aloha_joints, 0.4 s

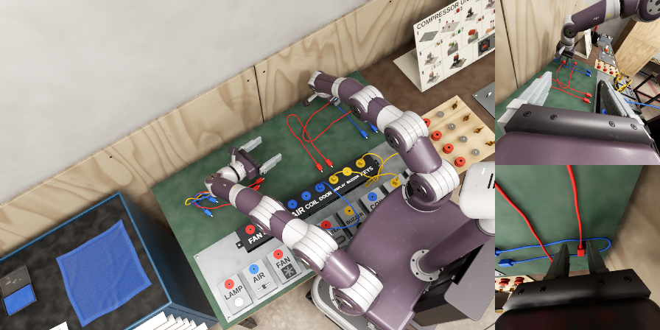R joints 17 61 35 35 151 -51 -75, 544 -422 36, -8 -37 -93, 97 -23 0, 34. L joints -1 61 32 36 -105 -90 -121, 553 -32 214, -17 -96 -20, -98 14 16, 94. Torso joints 800. Base. Camera 85 398 1554, 33 -23 -91, -76 -64 -12
[-0.010, 1.065, 0.558, 0.622, -1.834, -1.571, -2.103, 0.99, 0.292, 1.070, 0.606, 0.604, 2.637, -0.896, -1.306, 0.36, 0.800, 0.000, 0.000, 0.000]

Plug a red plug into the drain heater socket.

[-0.010, 1.066, 0.558, 0.622, -1.835, -1.570, -2.103, 0.99, 0.245, 1.017, 0.698, 0.629, 2.366, -0.949, -1.073, 0.36, 0.800, 0.000, 0.000, 0.000]
